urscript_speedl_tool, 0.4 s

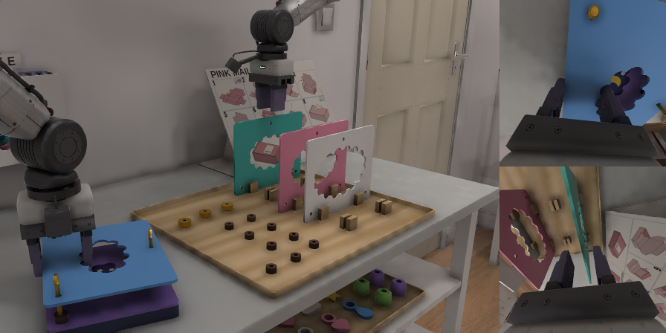R 49 198 1129, 0 100 0, -67 0 74, 34. L -268 337 638, 0 100 1, 93 0 38, 55. Base. Camera 400, 0 29 96, 100 0 0

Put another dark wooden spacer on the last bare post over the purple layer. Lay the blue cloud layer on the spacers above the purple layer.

speedl(in_tool([0.000, 0.000, 0.000, 0.00, 0.00, 0.00]), a=5) # right
rq_move(163) # right
speedl(in_tool([-0.001, 0.000, 0.046, 0.00, 0.00, 0.00]), a=5) # left
rq_move(77) # left
set_base([0.000, 0.000, 0.000])
